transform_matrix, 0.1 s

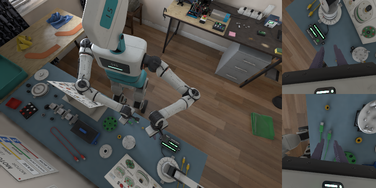R 383 155 73, -1 0 -100, 95 -32 -1, 36. L 452 396 221, 17 20 -97, 76 -65 0, 36. Base. Camera 584 310 1100, -40 -12 -91, -31 95 1
right matrix: 0.318 0.948 -0.006 0.383 0.948 -0.318 0.002 0.155 0.000 -0.006 -1.000 0.073; gripper: 0.036
left matrix: 0.630 0.758 0.168 0.452 0.731 -0.652 0.200 0.396 0.261 -0.003 -0.965 0.221; gripper: 0.036
base: 0.000 0.000 0.000

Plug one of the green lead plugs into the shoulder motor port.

right matrix: 0.319 0.948 -0.004 0.383 0.948 -0.319 -0.003 0.156 -0.004 -0.003 -1.000 0.068
left matrix: 0.630 0.758 0.169 0.452 0.731 -0.652 0.199 0.396 0.261 -0.002 -0.965 0.221
